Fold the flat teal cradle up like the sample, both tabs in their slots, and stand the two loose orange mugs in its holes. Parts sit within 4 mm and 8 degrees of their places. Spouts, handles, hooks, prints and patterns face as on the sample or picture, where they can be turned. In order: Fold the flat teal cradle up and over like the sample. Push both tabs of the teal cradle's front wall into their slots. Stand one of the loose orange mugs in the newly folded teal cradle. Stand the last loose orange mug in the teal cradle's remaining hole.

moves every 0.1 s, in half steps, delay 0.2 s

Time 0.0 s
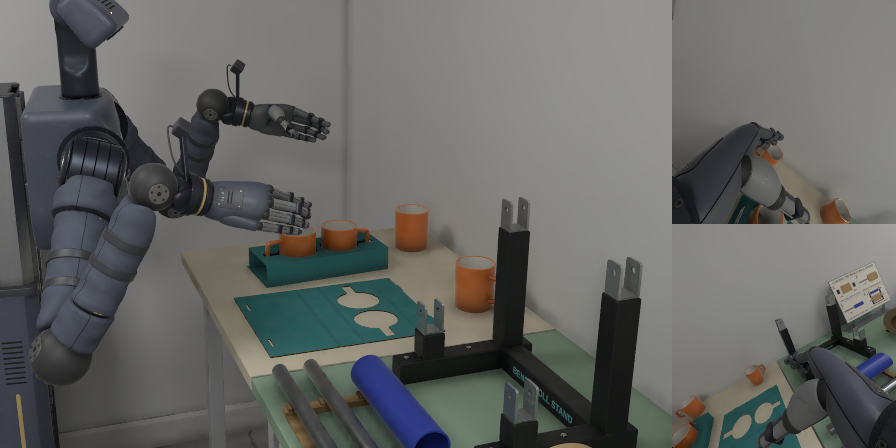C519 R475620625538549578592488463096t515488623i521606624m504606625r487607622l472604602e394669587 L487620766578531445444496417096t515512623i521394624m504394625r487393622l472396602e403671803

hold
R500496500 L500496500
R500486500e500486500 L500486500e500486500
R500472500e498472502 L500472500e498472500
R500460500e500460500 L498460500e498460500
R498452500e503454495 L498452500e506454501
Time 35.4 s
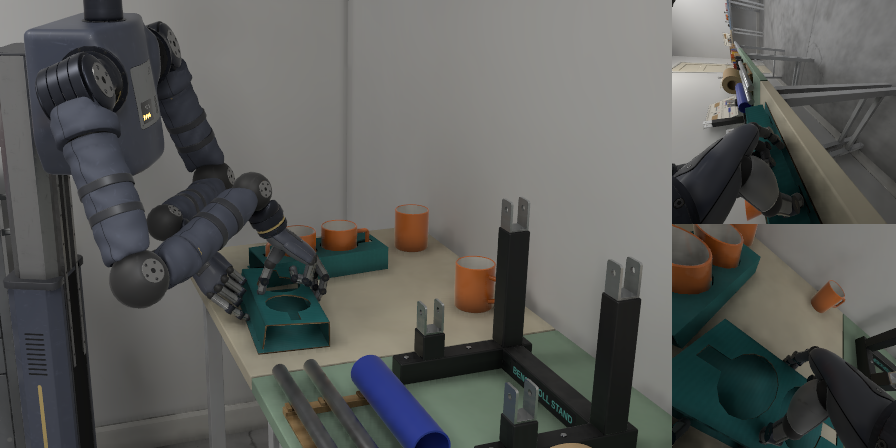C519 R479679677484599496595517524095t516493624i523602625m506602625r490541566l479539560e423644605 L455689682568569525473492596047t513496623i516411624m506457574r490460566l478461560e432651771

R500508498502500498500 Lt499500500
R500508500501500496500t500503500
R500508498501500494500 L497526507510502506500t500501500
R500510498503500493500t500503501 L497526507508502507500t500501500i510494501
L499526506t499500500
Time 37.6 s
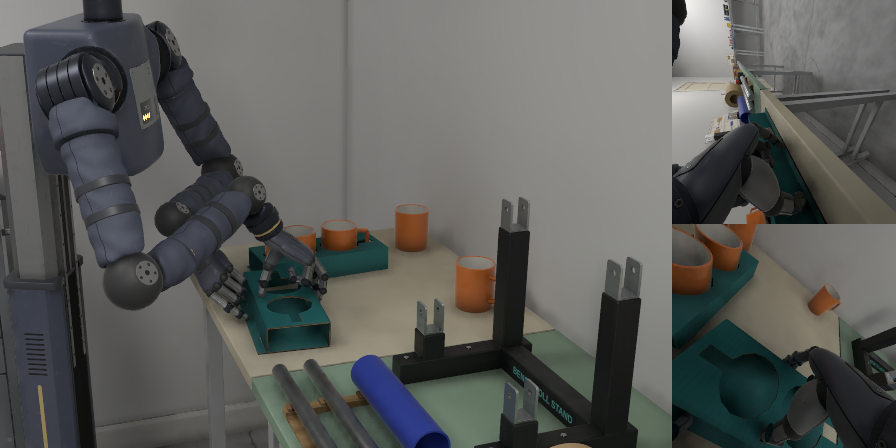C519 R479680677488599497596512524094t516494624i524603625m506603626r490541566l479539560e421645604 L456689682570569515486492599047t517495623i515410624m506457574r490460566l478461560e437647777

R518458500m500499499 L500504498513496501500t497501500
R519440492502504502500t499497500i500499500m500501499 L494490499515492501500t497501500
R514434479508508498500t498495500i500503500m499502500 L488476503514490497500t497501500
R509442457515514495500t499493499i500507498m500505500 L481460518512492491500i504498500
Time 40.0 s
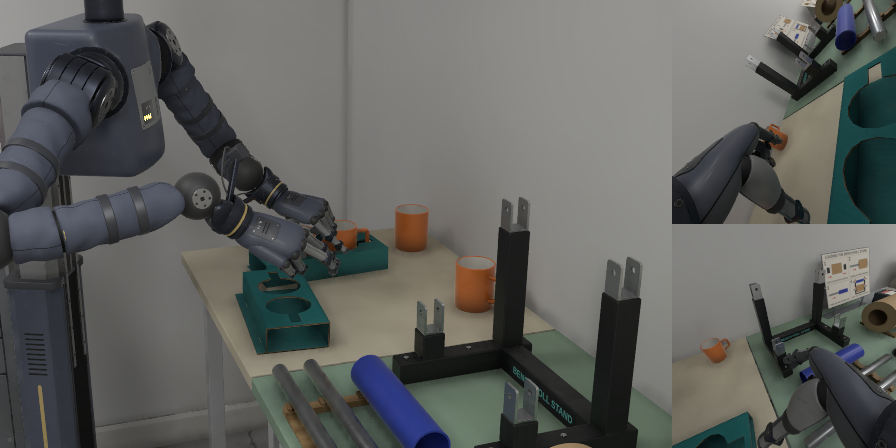C519 R487640618528574560590500457096t515487623i524606624m507606625r490541566l479539560e376615570 L499666699542591506421533552069t515512623i515399625m506457574r490460566l478461560e440641787

L559492510471480508500
L559492510471478508500
L559492510471478508500
L559494510471478508500
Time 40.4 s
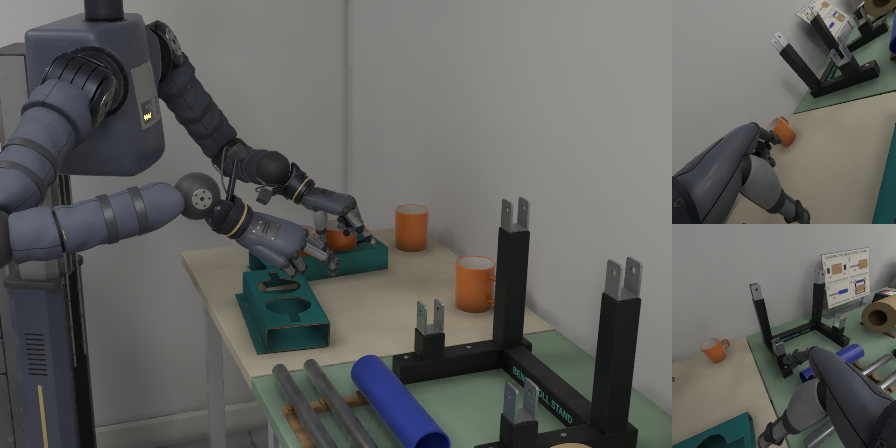C519 R487640618528574560590500457096t515487623i524606624m507606625r490541566l479539560e376615570 L512664700535593492412536531069t515512623i515399625m506457574r490460566l478461560e441641786

L561494509471478508500
L561492509471478508500e515500484
L559492510471478508500
L559492510473480508500
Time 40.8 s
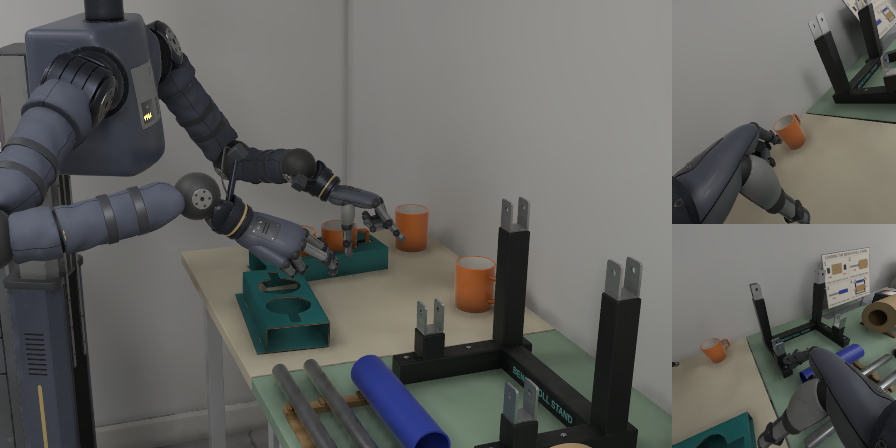C519 R487641618528574560590500457096t515487623i524606624m507606625r490541566l479539560e376615570 L525663702531592477406534508069t515512623i515398625m506457574r490460566l478461560e443642782

L559494510473480508500
L559494508471478508500
L559494510472478510500
L559494510471478508500
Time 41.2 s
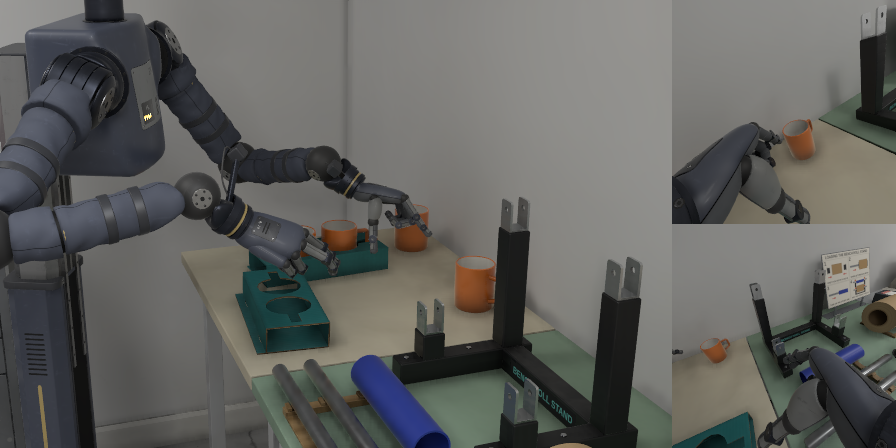C519 R487641618528574560590500457096t515487623i524606624m507606625r490541566l479539560e376615570 L538661703530588462405527486069t515512623i515398625m506457574r490460566l478461560e446642777

L557494510471478508500
L557494508471478508500e522494471
L557494508473478508500
L557494508473480508500
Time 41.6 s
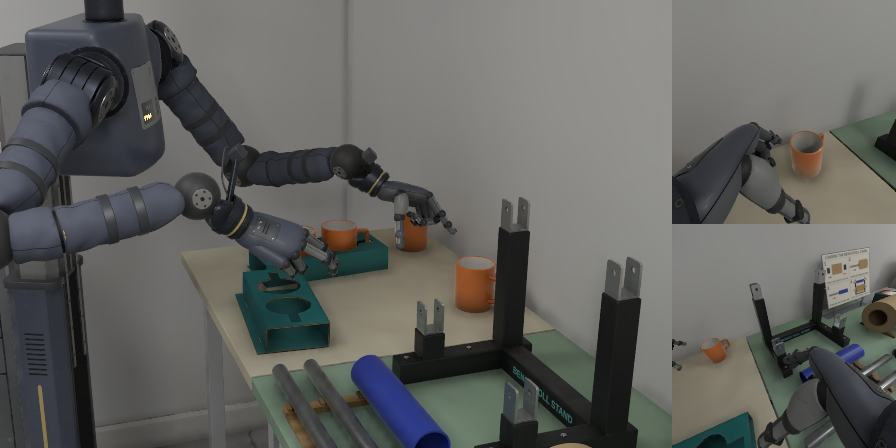C519 R487641618528574560590500457096t515487623i524606624m507606625r490541566l479539560e376615570 L551660704531580449407514466069t515512623i515398625m506457574r490460566l478461560e450642770

L551496507475480507500
L538496506481484506500
L523498503489490504500
L511498504
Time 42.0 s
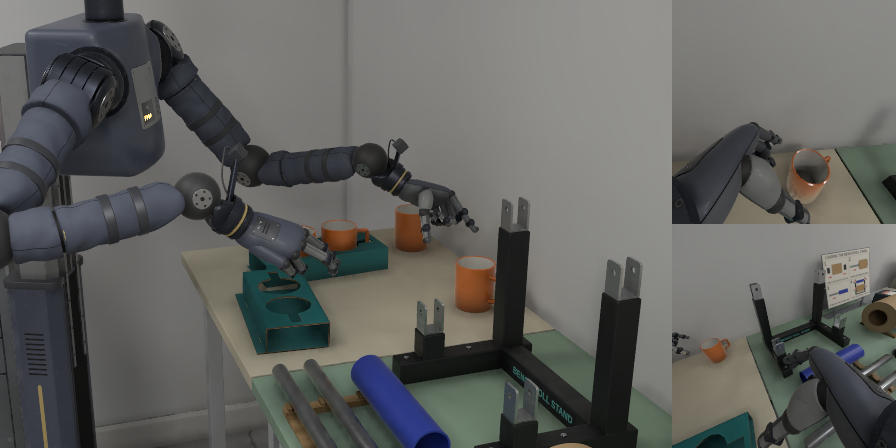C519 R487641618528574560590500457096t515487623i524606624m507606625r490541566l479539560e376615570 L562658705534572440412502452069t515512623i515398625m506457574r490460566l478461560e455640764

L502498502
hold
hold
hold
hold
